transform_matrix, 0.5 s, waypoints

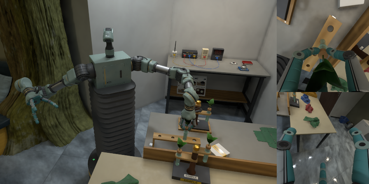R 286 -506 354, 83 34 -45, 34 -94 -6, 142, tips 0 -82 147, 71 41 147, -71 41 147. L 593 318 196, 2 3 -100, 90 43 3, 21, tips 0 18 146, 16 -9 146, -17 -10 145. Base. Camera 1378 -423 1058, -78 38 -50, 43 90 2
right matrix: 0.439 0.344 0.830 0.286 0.101 -0.937 0.335 -0.506 0.893 -0.064 -0.446 0.354; gripper: 0.142; thumb: 0.000 -0.082 0.147; index: 0.071 0.041 0.147; middle: -0.071 0.041 0.147
left matrix: -0.426 0.905 0.016 0.593 0.904 0.425 0.033 0.318 0.023 0.028 -0.999 0.196; gripper: 0.021; thumb: 0.000 0.018 0.146; index: 0.016 -0.009 0.146; middle: -0.017 -0.010 0.145
base: 0.000 0.000 0.000

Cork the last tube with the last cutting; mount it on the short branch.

right matrix: 0.439 0.344 0.830 0.287 0.101 -0.937 0.335 -0.505 0.893 -0.063 -0.446 0.354
left matrix: -0.186 0.982 0.014 0.568 0.982 0.186 0.027 0.343 0.024 0.019 -1.000 0.280; gripper: 0.006; thumb: 0.000 -0.002 0.136; index: -0.010 0.006 0.129; middle: 0.007 0.004 0.130
